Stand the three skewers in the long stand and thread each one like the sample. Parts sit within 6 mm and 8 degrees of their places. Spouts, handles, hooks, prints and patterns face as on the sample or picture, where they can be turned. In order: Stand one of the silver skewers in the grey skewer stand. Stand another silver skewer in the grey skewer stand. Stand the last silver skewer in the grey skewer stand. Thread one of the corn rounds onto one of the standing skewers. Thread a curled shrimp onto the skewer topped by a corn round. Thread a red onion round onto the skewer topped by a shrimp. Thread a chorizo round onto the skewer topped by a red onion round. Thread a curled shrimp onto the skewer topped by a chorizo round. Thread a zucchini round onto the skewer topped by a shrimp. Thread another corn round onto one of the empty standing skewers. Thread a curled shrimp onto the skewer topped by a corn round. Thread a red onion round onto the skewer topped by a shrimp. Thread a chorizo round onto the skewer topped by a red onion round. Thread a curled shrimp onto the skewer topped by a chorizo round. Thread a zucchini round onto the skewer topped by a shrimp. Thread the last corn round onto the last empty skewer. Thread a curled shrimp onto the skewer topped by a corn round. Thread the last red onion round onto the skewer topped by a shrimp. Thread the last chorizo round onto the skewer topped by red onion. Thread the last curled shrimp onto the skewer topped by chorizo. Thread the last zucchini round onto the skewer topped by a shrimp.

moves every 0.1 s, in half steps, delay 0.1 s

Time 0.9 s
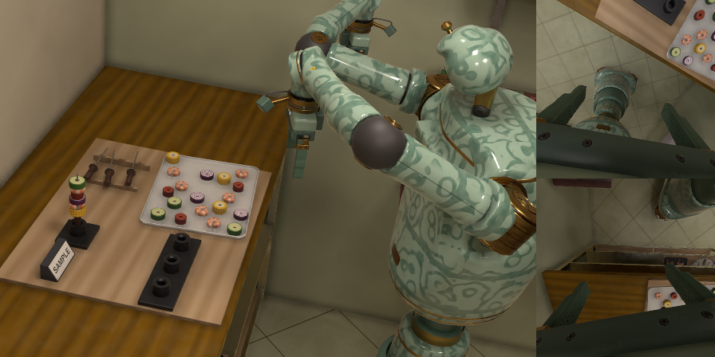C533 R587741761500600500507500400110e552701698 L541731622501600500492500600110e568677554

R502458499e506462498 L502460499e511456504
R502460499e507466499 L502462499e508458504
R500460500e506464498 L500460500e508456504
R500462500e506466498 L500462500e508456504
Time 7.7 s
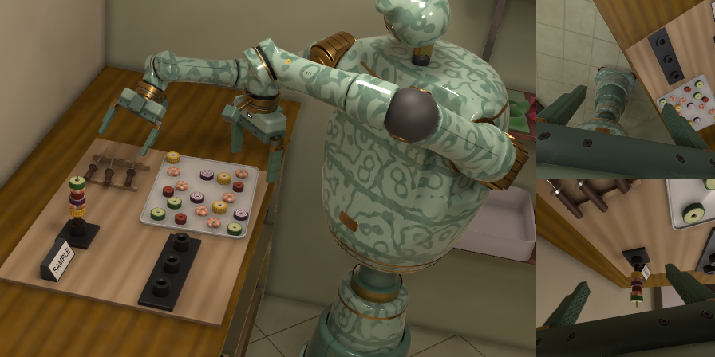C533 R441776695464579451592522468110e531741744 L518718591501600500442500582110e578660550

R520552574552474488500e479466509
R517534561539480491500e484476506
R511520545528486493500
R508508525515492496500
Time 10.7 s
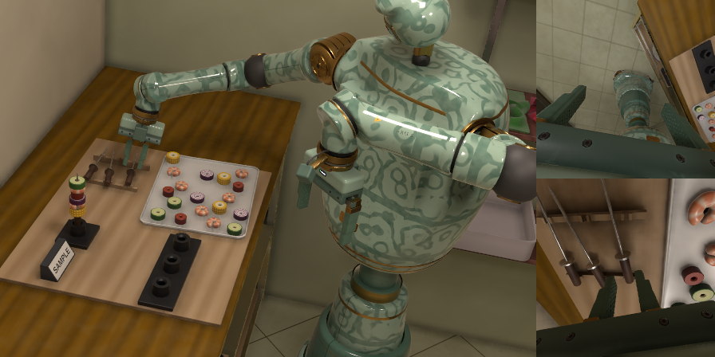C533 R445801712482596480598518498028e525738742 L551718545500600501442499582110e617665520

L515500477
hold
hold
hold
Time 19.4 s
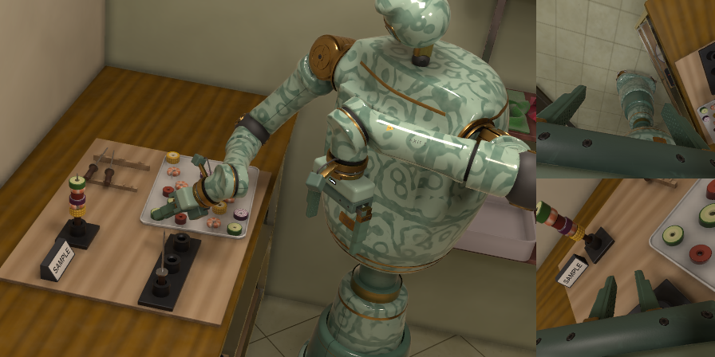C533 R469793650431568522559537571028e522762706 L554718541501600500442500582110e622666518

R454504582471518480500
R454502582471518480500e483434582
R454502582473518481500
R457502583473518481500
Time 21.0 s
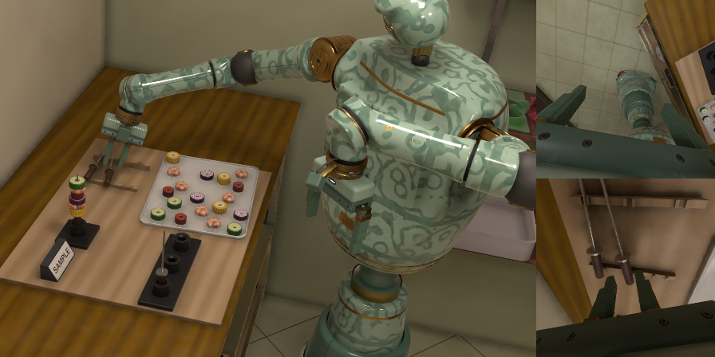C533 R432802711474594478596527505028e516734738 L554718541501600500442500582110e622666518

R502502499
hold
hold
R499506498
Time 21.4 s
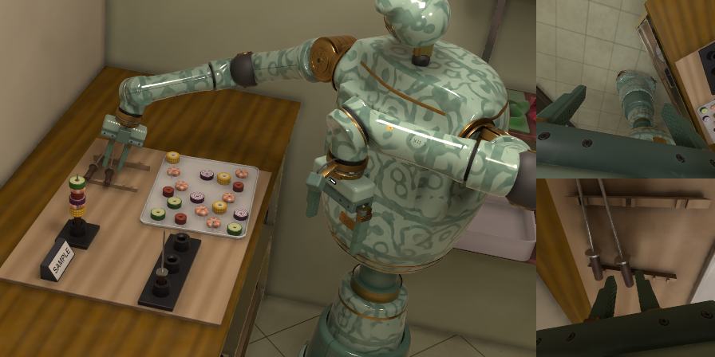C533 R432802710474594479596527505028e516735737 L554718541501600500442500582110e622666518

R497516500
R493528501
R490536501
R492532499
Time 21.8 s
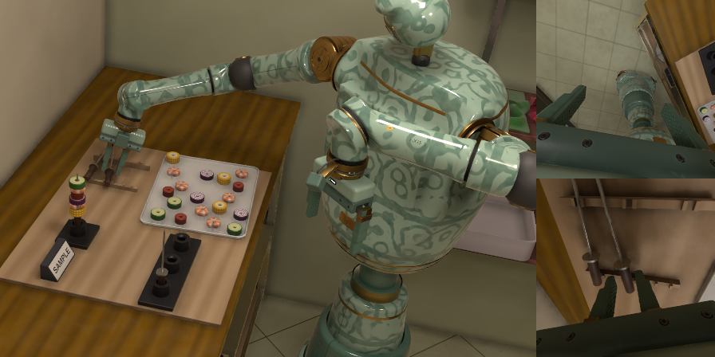C533 R431807711474594479596527505028e515737735 L554718541501600500442500582110e622666518

R496520498500498500472
R499510498
hold
hold
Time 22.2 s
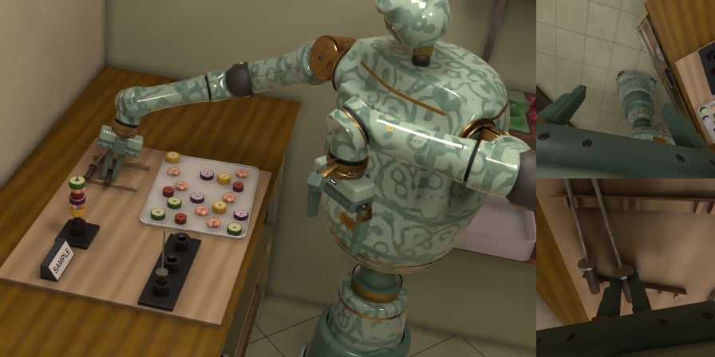C533 R430810711474594479596527505015e514740731 L554718541501600500442500582110e622666518

hold
hold
hold
hold
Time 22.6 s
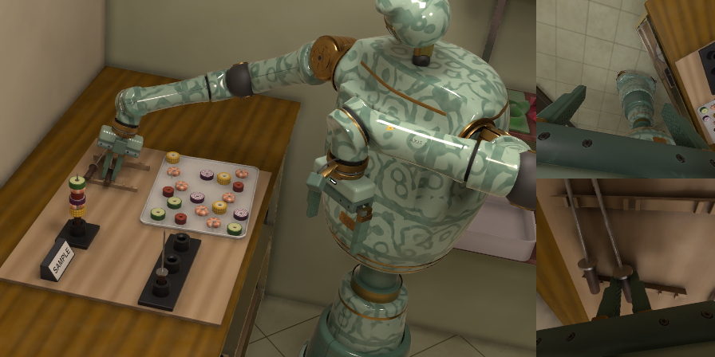C533 R430810711474594479596527505015e514740731 L554718541501600500442500582110e622666518

R500486500
R500466497501500502500
R505438488511496507500
R515420474517490512500
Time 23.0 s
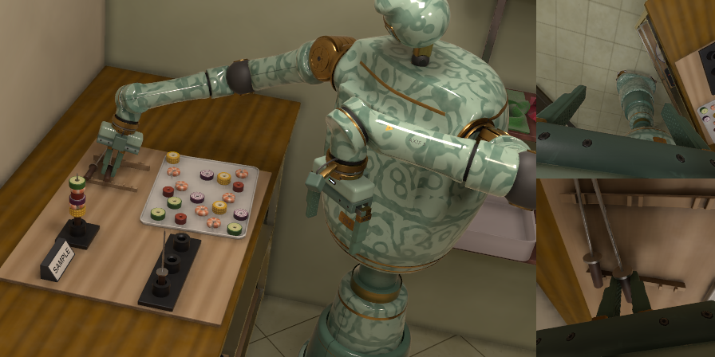C533 R430806710473594480596528506015e514738732 L553718541501600500442500582110e622666518

R526428460523484515500
R533446449527482517500
R534466443528482518500
R534480441527482517500
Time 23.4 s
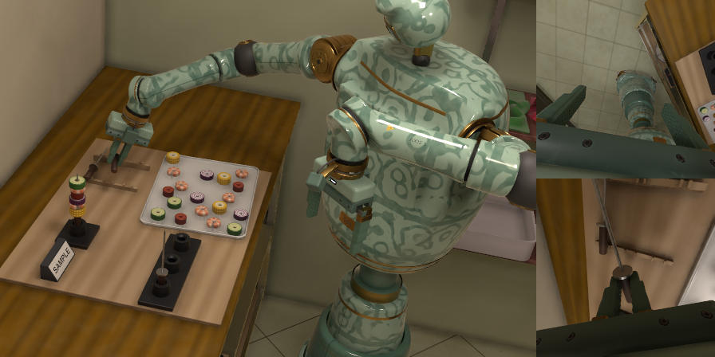C533 R436792701464593494590537523015e516729741 L554718541501600500442500582110e622666518

R535492439527482517500
R536494437528482518500
R536496437528484518500
R536496437528484518500e501552463
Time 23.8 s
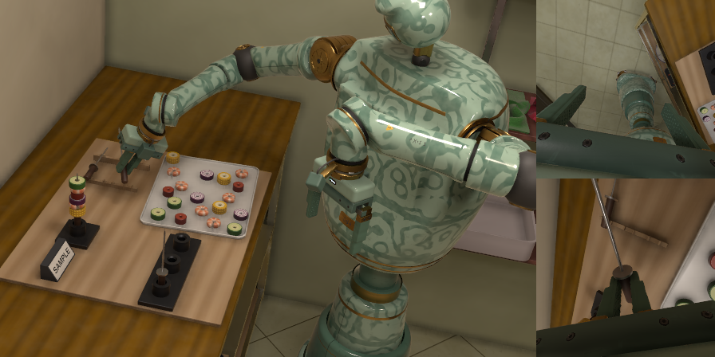C533 R443791688452588507581541542015e516731739 L554718541501600500442500582110e622666518

R536496437528482518500e504556458
R536496437528482518500
R534496438527482519500
R536496437527482519500
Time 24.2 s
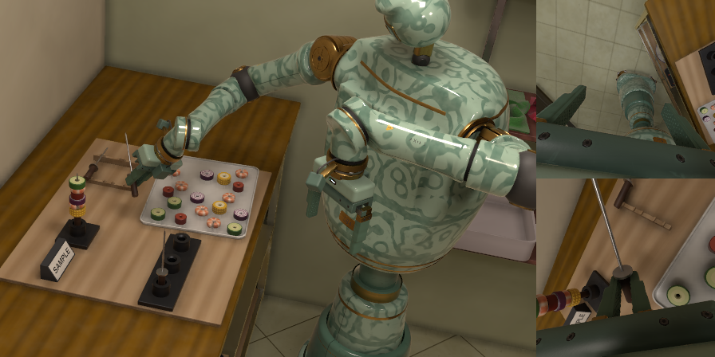C533 R451790675440578517569540560015e516742731 L554718541501600500442500582110e622666518

R536494437528482518500
R536494437528482518500
R536494437528482518500
R536496437528484518500
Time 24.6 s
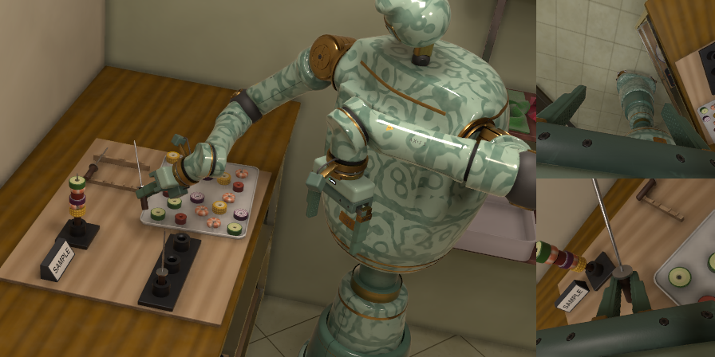C533 R458789661427565523555534576015e517753719 L554718541501600500442500582110e622666518

R536496437528484521500
R537496435528482521500
R537494438528482518500
R537496438528482518500
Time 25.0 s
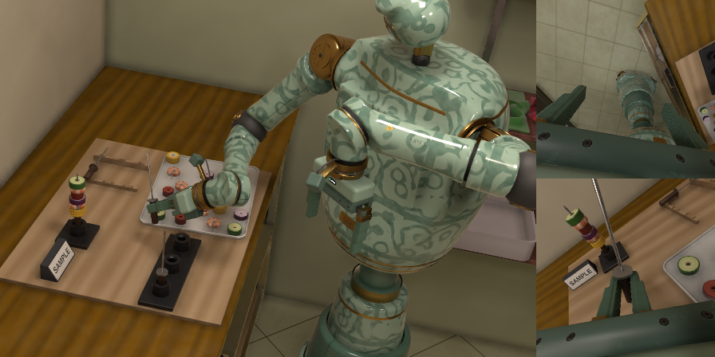C533 R466789647416548525540524588015e520761706 L554718541501600500442500582110e622666518

R536496437528482518500
R537498435528482518500
R537506432527482517500
R539518434524484516500e505508441
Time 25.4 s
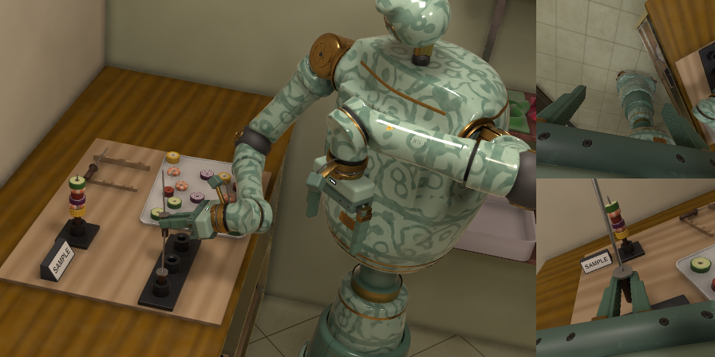C533 R473788634408531523526509596015e522765694 L554718541501600500442500582110e622666518

R531522446519488513500
R522522464512492508500
R512514483505496503500
hold
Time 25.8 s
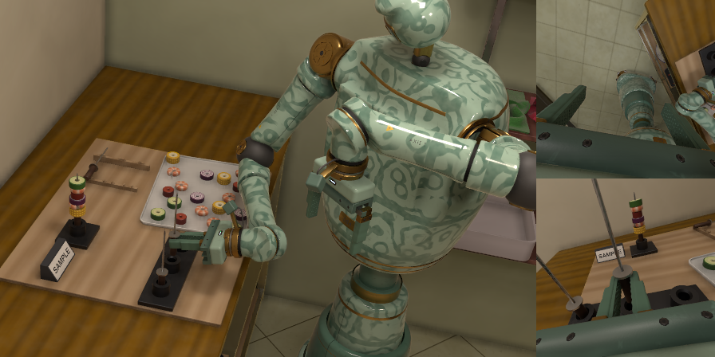C533 R479793624404521519519498598015e524766684 L554718541501600500442500582110e622666518

hold
hold
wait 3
R500500503
hold
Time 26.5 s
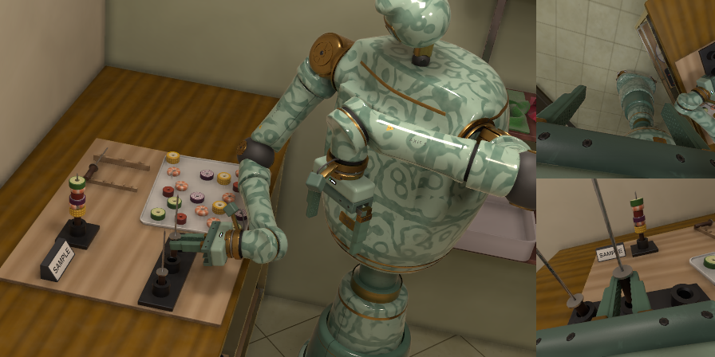C533 R479793624404521518518498598015e525766683 L554718541501600500442500582110e622666518

hold
hold
R500510500
R499520498
R499530498
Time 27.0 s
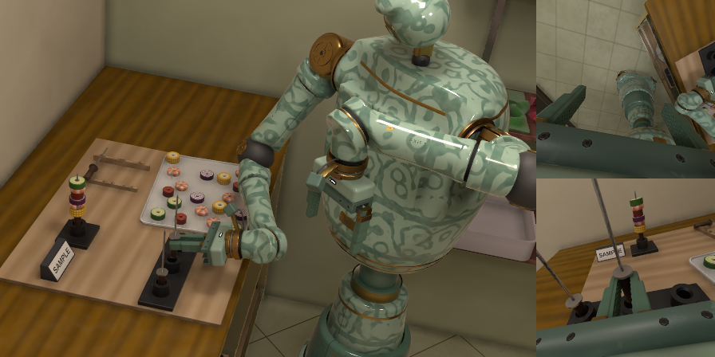C533 R479794624404521519519498598015e525766683 L554718541501600500442500582110e622666518

R500536500
R500534500
R501526502
R501514502
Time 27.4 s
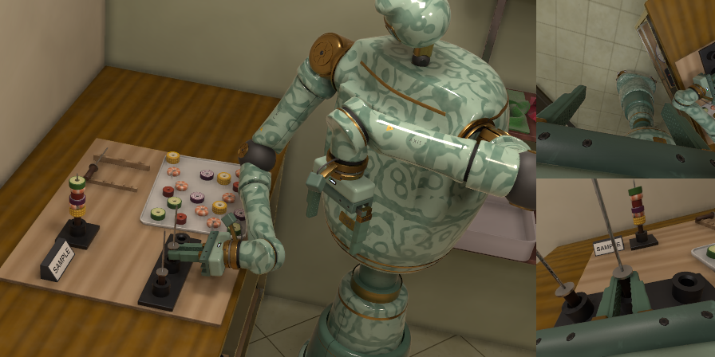C533 R478801624404520519519498598015e526767681 L554718541501600500442500582110e622666518

hold
hold
R501500502500500500519
hold
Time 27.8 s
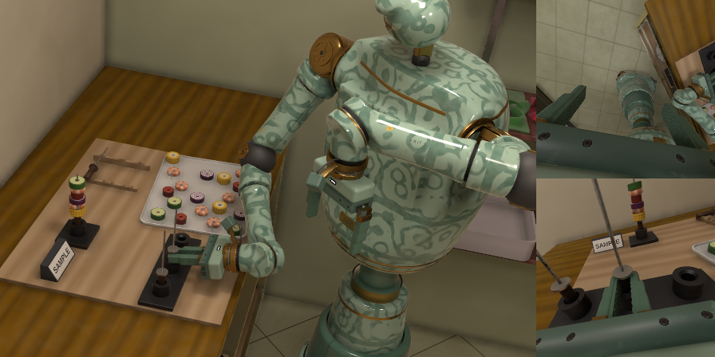C533 R478803624404521518518498598015e526767681 L554718541501600500442500582110e622666518

hold
hold
R503500500
R517498496
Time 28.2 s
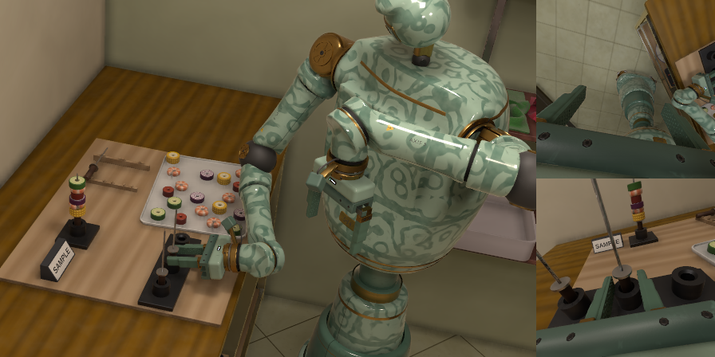C533 R479803624404520518518498598034e526767681 L554718541501600500442500582110e622666518

R537494495499502498500
R551484512492506496500
R552472535482510494500
R529466557474514491500
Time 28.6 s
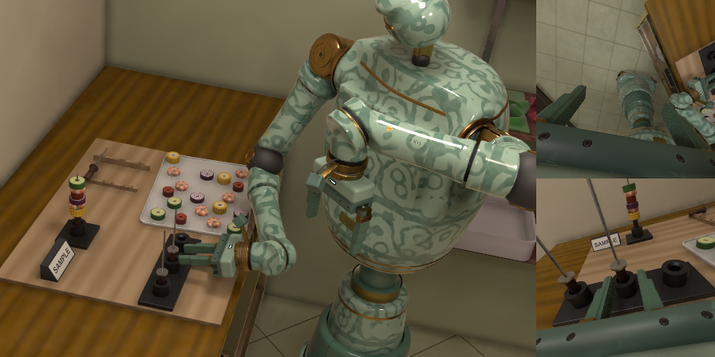C533 R487801625405523520521502598034e530769682 L554718541501600500442500582110e622666518

R504466570470518489494
R485472575468520490500e501496570
R475478576468520490500
R465484573467520488500
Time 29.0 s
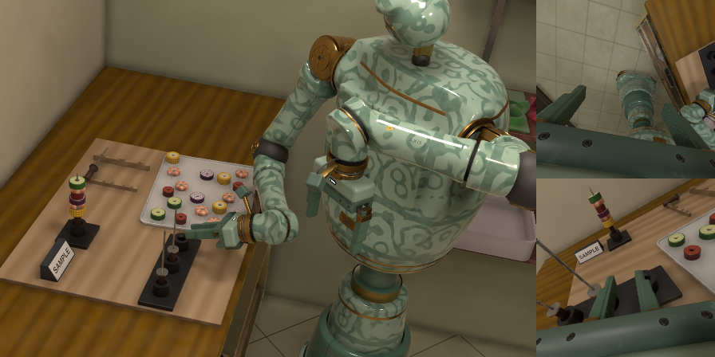C533 R487794639410536525533521592028e534771695 L554718541501600500442500582110e622666518

R457492570467518488500
R448498569467518488500
R444502567469520487500
R441504567469520487500e475462560
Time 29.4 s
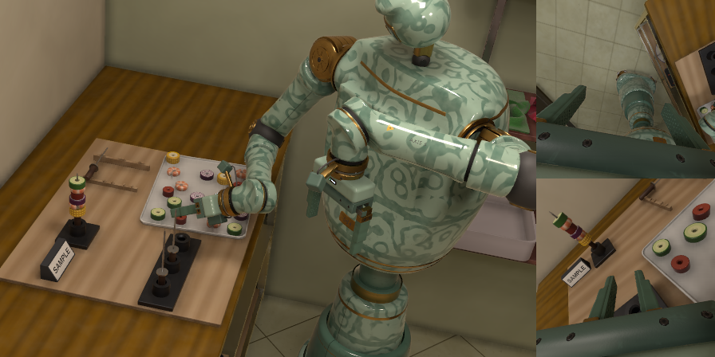C533 R478793654417550526548539579028e531767709 L554718541501600500442500582110e622666518

R443504566467518488500e472454563
R443502566467518488500e472450563
R441502567469518487500
R443504566469518487500
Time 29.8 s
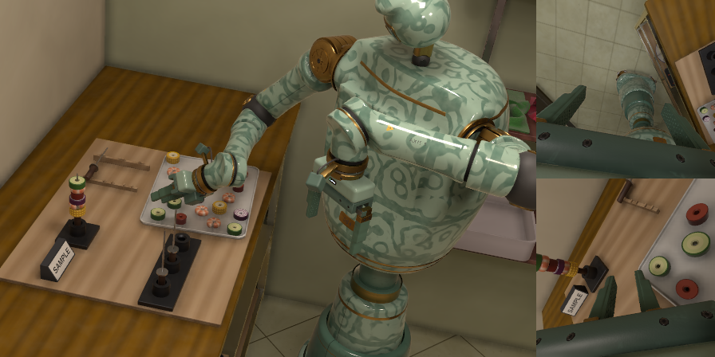C533 R465793668426563523561551561028e526757723 L554718541501600500442500582110e622666518

R443502566469518487500
R443504566467520486500
R443504566467520486500
R443502566467518488500
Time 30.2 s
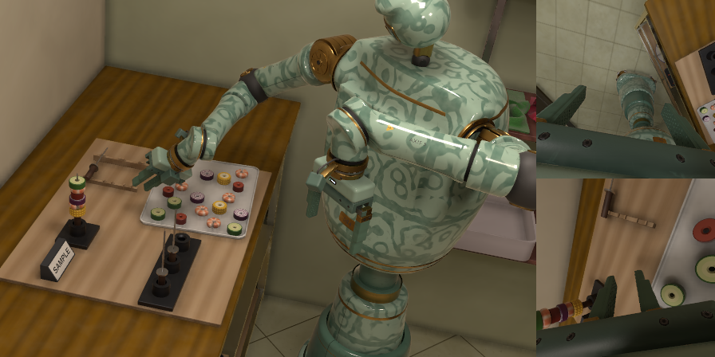C533 R453794681435574517574556538028e522745734 L554718541501600500442500582110e622666518

R443502566467518488500
R443502566467518488500
R443502566467518486500
R442502564467518486500
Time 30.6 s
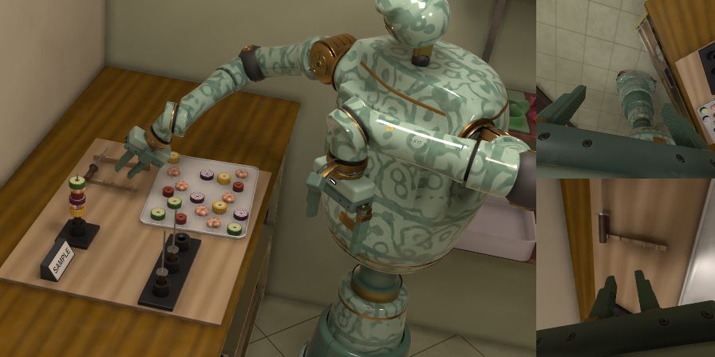C533 R440795695444582506582555514028e520733742 L554718541501600500442500582110e622666518

R440504563467518488500
R437516562468518490500
R438528560473516489500
R451536541482510494500
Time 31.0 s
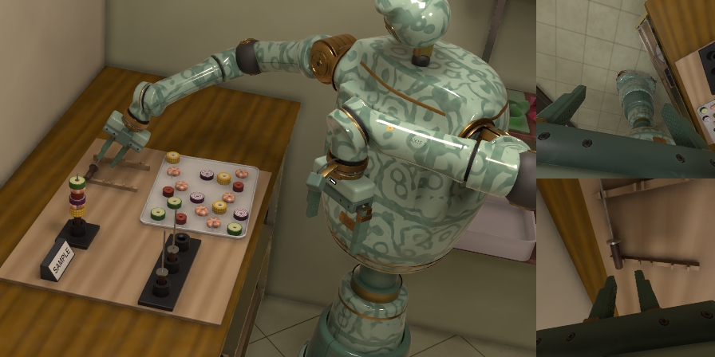C533 R427797709451587492587548490028e517728743 L554718541501600500442500582110e622666518

R468536518490504498500
R487524506
hold
hold
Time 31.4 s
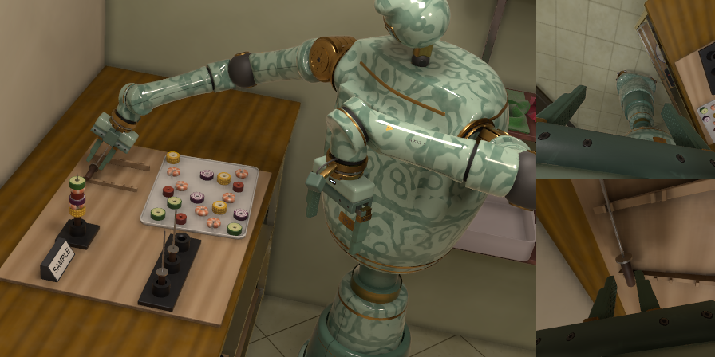C533 R421803713453587488588545484028e515735736 L554718541501600500442500582110e622666518

hold
hold
hold
R500500497
hold
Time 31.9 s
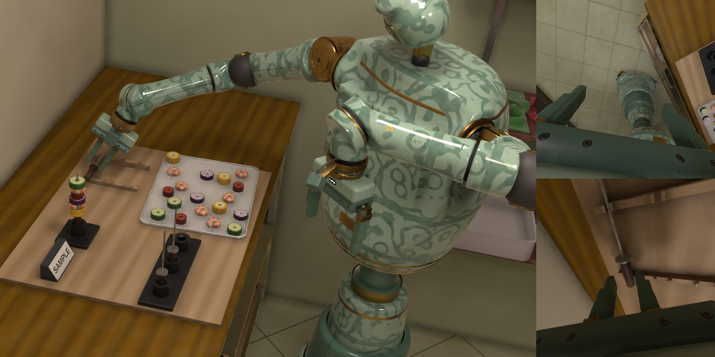C533 R421803713453587488588545484028e515735736 L554718541501600500442500582110e622666518

hold
hold
R498506501
R494514502
R488526502
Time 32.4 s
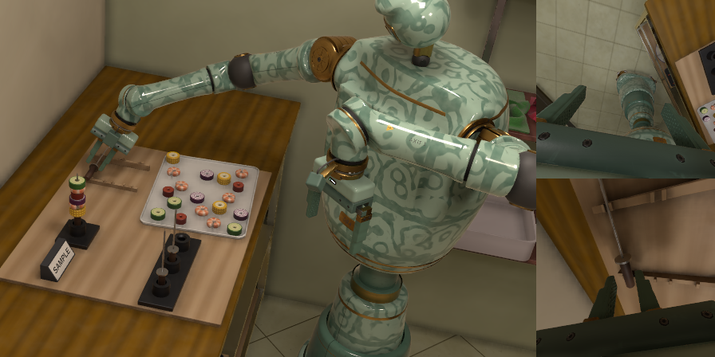C533 R420804713453587488588545484028e514736735 L554718541501600500442500582110e622666518

R484532503
R487528503
R494518502
R498508501
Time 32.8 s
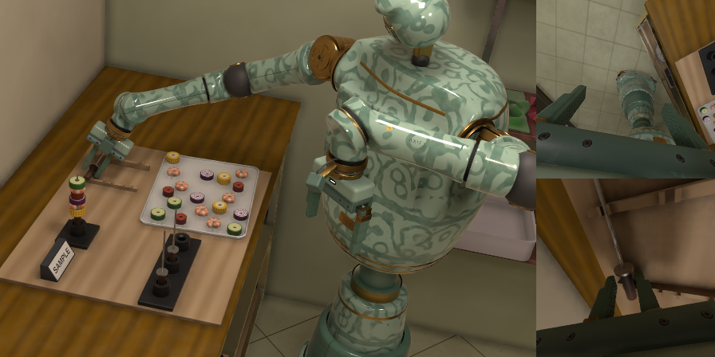C533 R418810714453587488588545484028e512740729 L554718541501600500442500582110e622666518

hold
hold
R500500500500500500472
hold
R500500500
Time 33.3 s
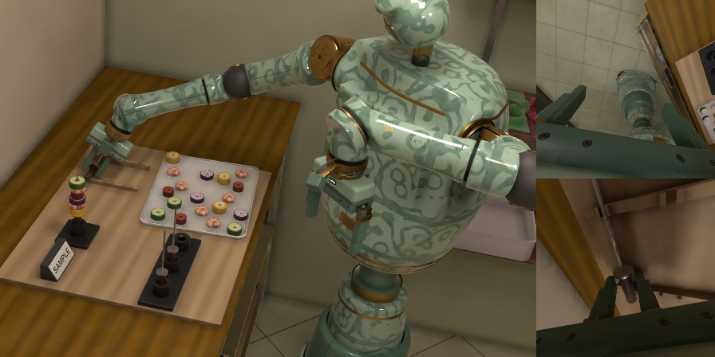C533 R417810714453587488588545484028e512740728 L554718541501600500442500582110e622666518

hold
hold
hold
R500482500
R502462499503500500500
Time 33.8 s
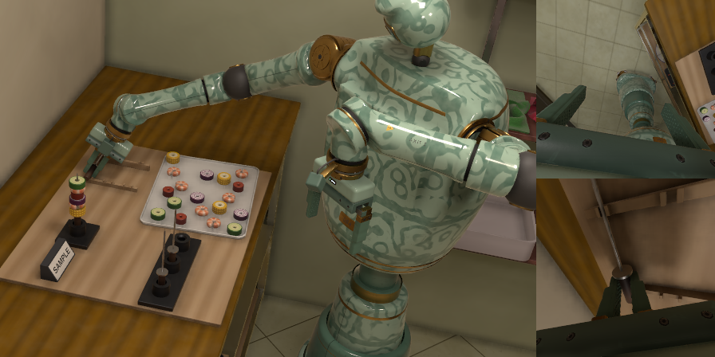C533 R417810714453587488588545484015e512740728 L554718541501600500442500582110e622666518

R511436491511494504500
R523422478519488507500
R534428466526484509500
R541446458530482511500
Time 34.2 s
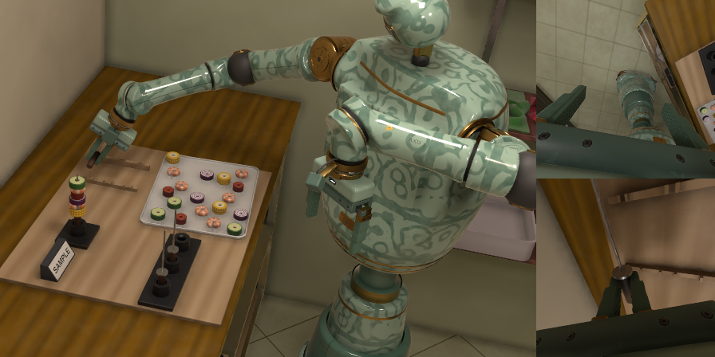C533 R420797711450586495586550494015e514734736 L554718541501600500442500582110e622666518

R543466454531482513500
R544480453533482512500
R547490450532482510500e509516498
R547494450530482511500
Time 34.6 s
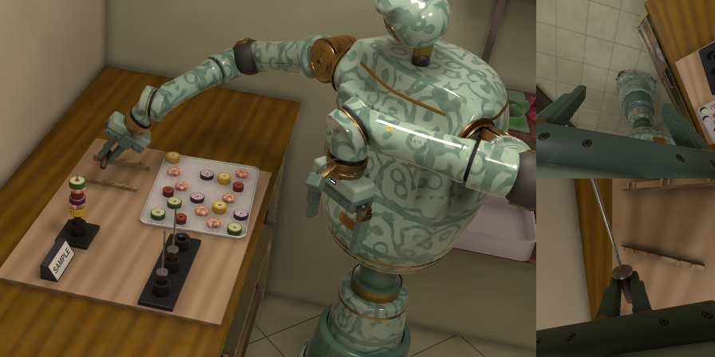C533 R430791701443582507581556518015e515728741 L554718541501600500442500582110e622666518

R547494450531482513500
R547496450531482513500
R546496449530482511500
R546496449530482511500
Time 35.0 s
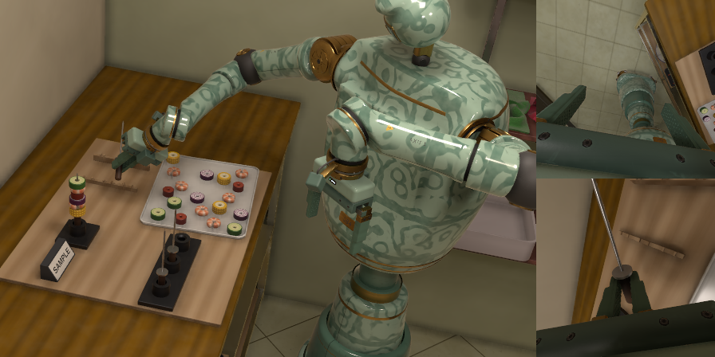C533 R440790690434573517572556541015e517734739 L554718541501600500442500582110e622666518

R547496450531482513500
R547496450531482513500
R547494450531482513500
R546494449531482513500
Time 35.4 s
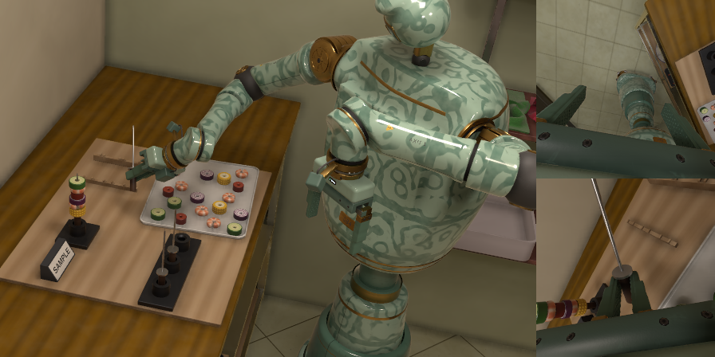C533 R450789680425563523561550562015e519743733 L554718541501600500442500582110e622666518

R546496449531484513500
R547496450531484513500
R547496450533482512500
R547494450530482511500
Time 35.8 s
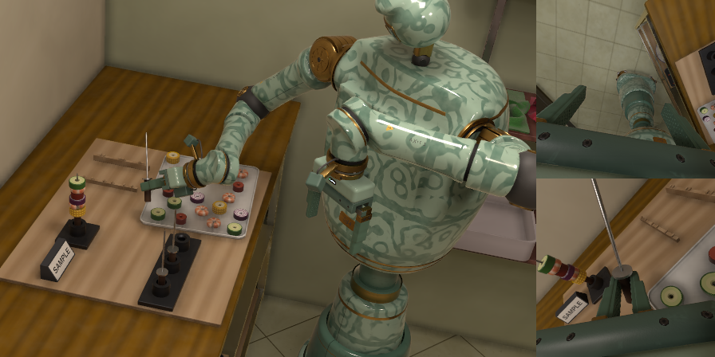C533 R460788669417549527548538579015e522753725 L554718541501600500442500582110e622666518

R546496449530482511500
R546496449531482513500
R547498450531482513500
R549498449530482511500
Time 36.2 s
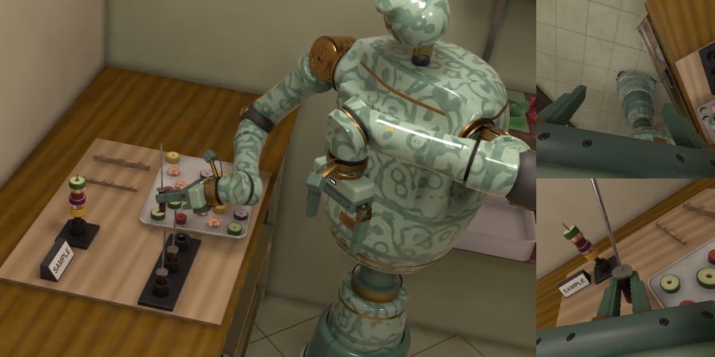C533 R469788658410536525534521592015e525760716 L554718541501600500442500582110e622666518

R550508445530482511500
R550518445530482511500e510522455
R541522455523486509500e506516461
R530522470514492504500
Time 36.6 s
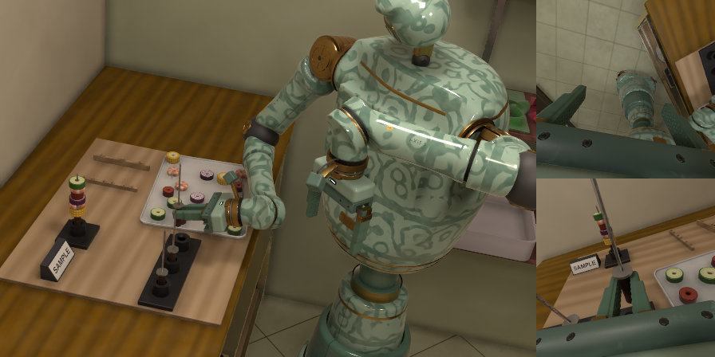C533 R480790647405523520521502598015e528765708 L554718541501600500442500582110e622666518

R516514484506496501500
hold
R500500500500500500500
hold
hold
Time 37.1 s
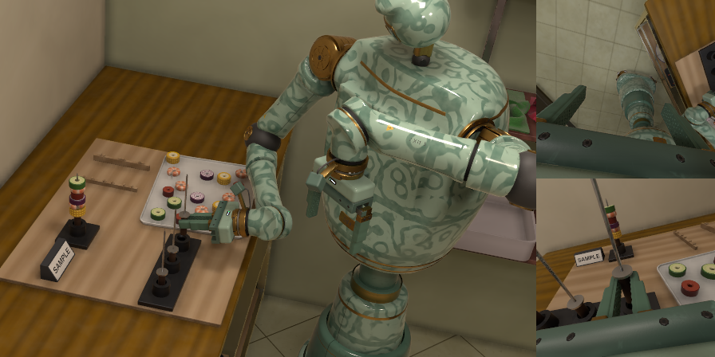C533 R483793644404521518518498598015e529767704 L554718541501600500442500582110e622666518

R498508501
R497520503498500501500
R498532501
R501538502
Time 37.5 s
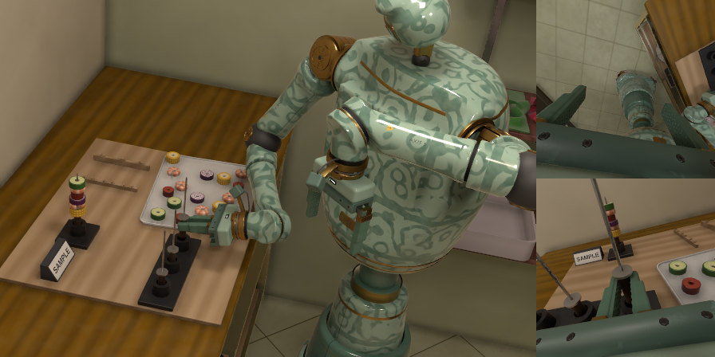C533 R482796644404521518519499598015e529767703 L554718541501600500442500582110e622666518

R501534502
R501526502
R500514500
R500506500
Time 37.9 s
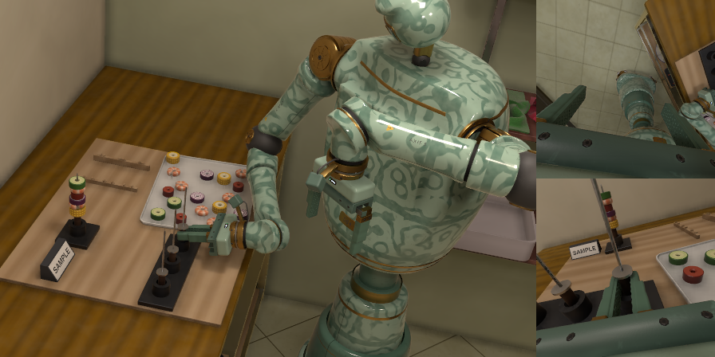C533 R482802645404521518519499598015e530768702 L554718541501600500442500582110e622666518

hold
hold
R501500502500500500519
hold
hold
